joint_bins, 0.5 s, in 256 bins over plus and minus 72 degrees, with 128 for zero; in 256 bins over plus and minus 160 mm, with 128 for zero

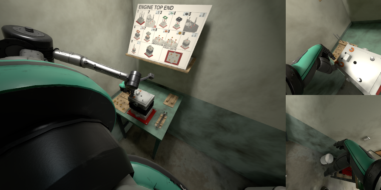R joints 18 73 28 112 78 -103 14, 378 -440 493, 0 0 -100, 100 0 0, 96, tips 15 -12 123, 21 106 124, 4 106 125, -13 107 122, -28 104 102. L joints -21 100 -3 134 44 -89 128, 327 416 210, 1 6 -100, -31 -95 -7, 8, tips 15 -30 124, 15 -63 125, 6 -43 74, -10 -40 66, -21 -39 59. Torso joints 406. Base. Head 43 45. Camera 63 56 641, 51 48 -71, 68 -73 -1

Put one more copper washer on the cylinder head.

128 128 128 128 128 128 128 255 128 128 128 128 128 128 128 128 128 128 128 128 128 128 128 118 130 135 127 128 130 131 20 128 128 128 128 128 128 128 128 128 128 128 128 128 128 128 128 128 128 128 128 128
